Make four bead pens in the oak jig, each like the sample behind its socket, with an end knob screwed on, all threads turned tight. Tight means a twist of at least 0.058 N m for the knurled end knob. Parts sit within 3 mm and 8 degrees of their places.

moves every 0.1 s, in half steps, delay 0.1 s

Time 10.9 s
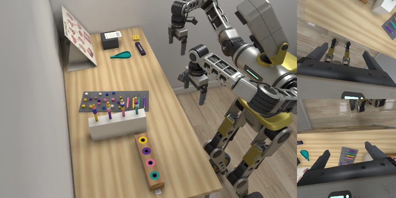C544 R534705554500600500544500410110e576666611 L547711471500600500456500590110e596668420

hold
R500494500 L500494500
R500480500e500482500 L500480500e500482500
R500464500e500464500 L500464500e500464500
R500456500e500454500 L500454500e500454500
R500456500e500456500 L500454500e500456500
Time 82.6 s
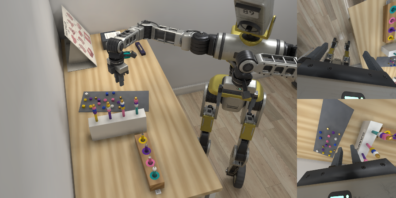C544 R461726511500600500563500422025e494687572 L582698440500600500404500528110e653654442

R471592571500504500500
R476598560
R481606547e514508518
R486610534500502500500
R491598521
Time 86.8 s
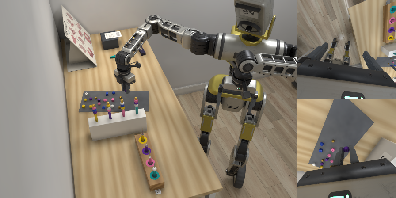C544 R471750526499600500577501436018e506688589 L582698440500600500404500528110e653654442

R579432426500464498500e472500469
R575440417500462498500e457502445
R571446408500462498500e448500431
R568452403500460498500
R565458398500460500500
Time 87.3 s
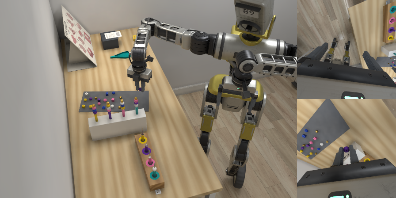C544 R491733504499600501594501466018e494687573 L582698440500600500404500528110e653654442

R560466393498460500500
R556472390499460498500
R553476387500458498500
R548480384500460500500
R544484381498460500500e503486371
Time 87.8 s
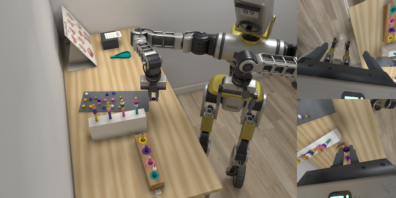C544 R506725474500600501600500504018e486685538 L582698440500600500404500528110e653654442

R538490380498460500500e514484376
R533494376498462501500e526486381
R527502375498462501500e538490381
R517508373498464501500
R505514372498466500500
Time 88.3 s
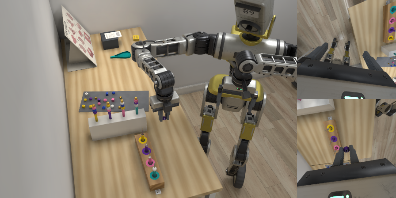C544 R516723441500600501592500539018e494682505 L582698440500600500404500527110e653655442

R493520381498470500500
R477528396498474501500
R464534409498478501500
R451538429498480501500
R444538450498484501500
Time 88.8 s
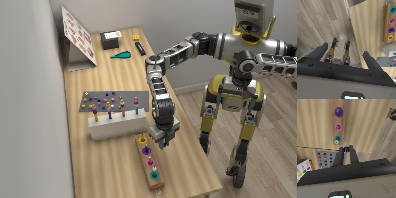C544 R513729414501600501580499560018e508683485 L582698440500600500404500527110e653655442

R455534473498490501500
R474528490
R486516499
hold
hold
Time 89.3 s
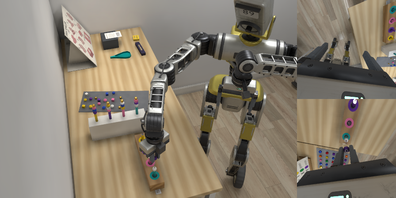C544 R504737407500600500575500566018e516686479 L582698440500600500404500528110e653655442

hold
R500514500
R500528502
R500532502
R500526500
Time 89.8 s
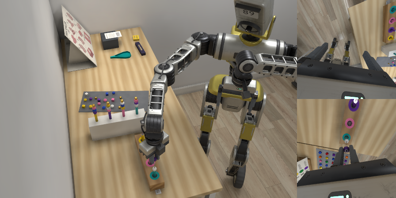C544 R504741408500600500575500566018e515688479 L582698440500600500404500528110e653655442

R500518500e500504502
R500514500e500500502
R500520500
R500528500
R498532500
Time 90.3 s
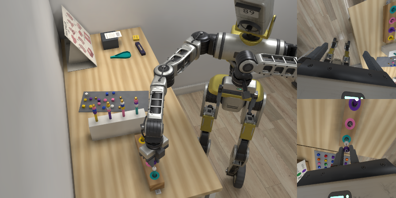C544 R504746408500600500575500566018e515689479 L582698440500600500404500527110e653654442

R500532500
R500522500
R500512500
hold
hold
